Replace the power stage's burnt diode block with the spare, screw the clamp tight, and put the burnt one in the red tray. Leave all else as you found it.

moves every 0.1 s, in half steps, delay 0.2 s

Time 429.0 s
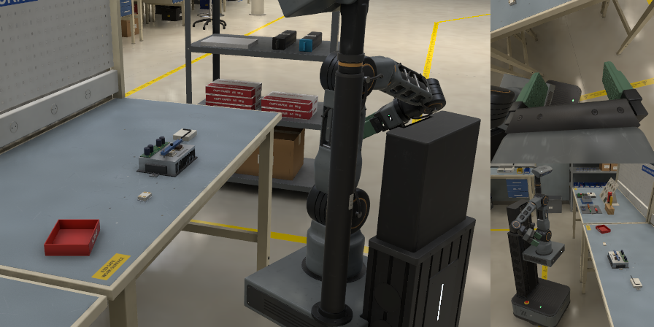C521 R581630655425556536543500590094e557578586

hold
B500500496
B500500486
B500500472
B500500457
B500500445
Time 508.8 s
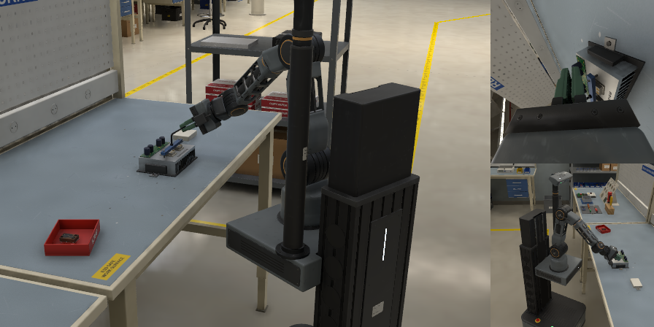C521 R452652726417549526545587478004e539578661

R522500483497530500500
R516500484497524500500
R512500487499518502500
R512500487499518502500
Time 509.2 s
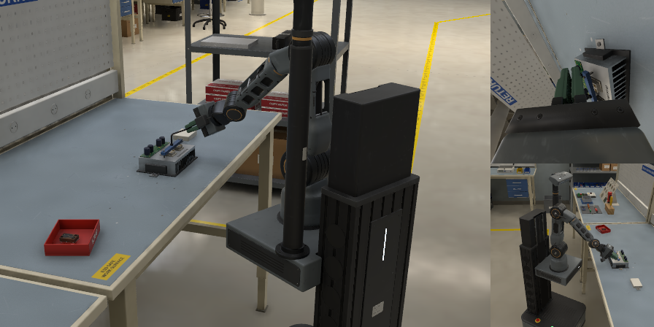C521 R458652723426549546538587468004e545578654

R512500487499518502500
R510498485500518500500
R510498485500518500500
R512498484500520500500
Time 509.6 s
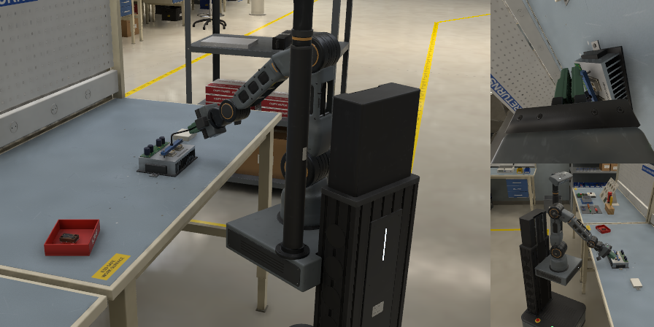C521 R460653722432549555533587463004e547578652

R513498482499524502500
R513498478497530500500
R515496472498536499500
R516498467500540500500
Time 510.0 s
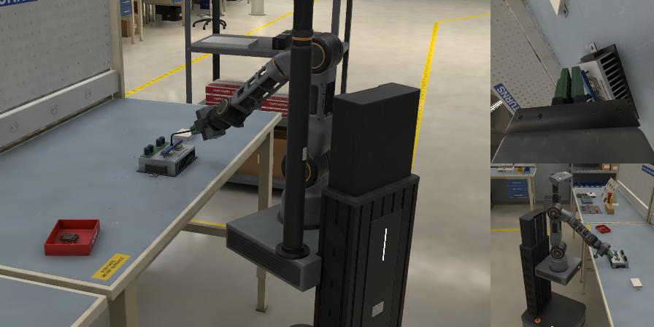C521 R462653719441549564527587459004e549578651

R513498468499540502500
R510498468499538502500
R509498467499538502500
R507500466500540503500
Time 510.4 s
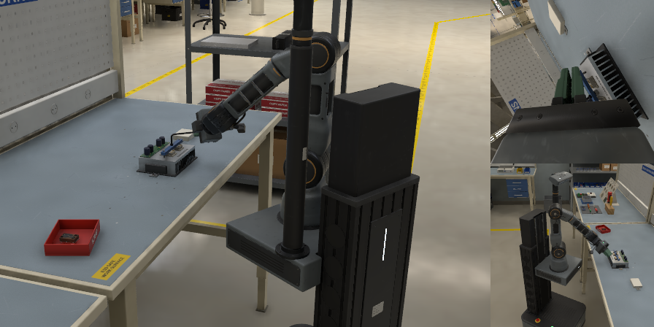C521 R465653713463549579514587452004e549578653

R504498463500540503500
R501498464499540502500
R498498464499540502500
R497498463502540501500
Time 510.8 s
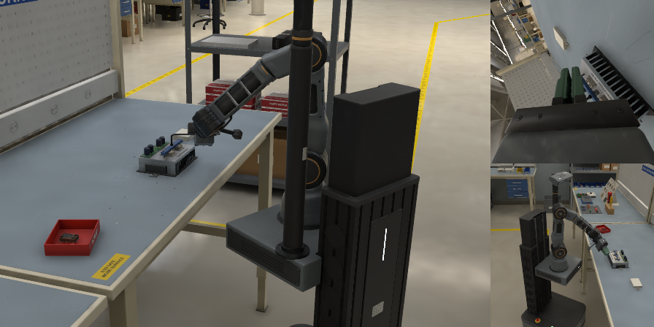C521 R467653707486549586500587450004e541578655

R494496464502540501500
R491498464500540503500
R488498465500540503500
R486496465500540503500
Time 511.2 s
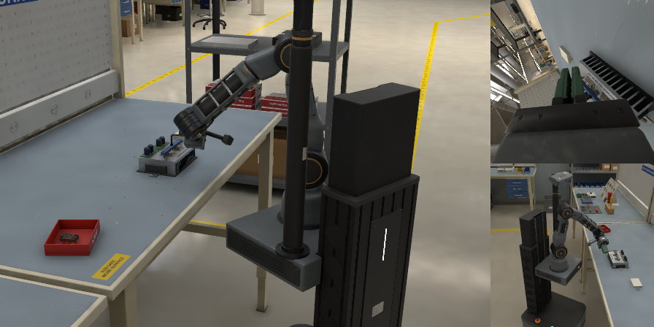C521 R467653701511549586487587452004e530579655

R481498464500542503500
R480496466500542503500
R477498467503540502500
R475498470503540502500
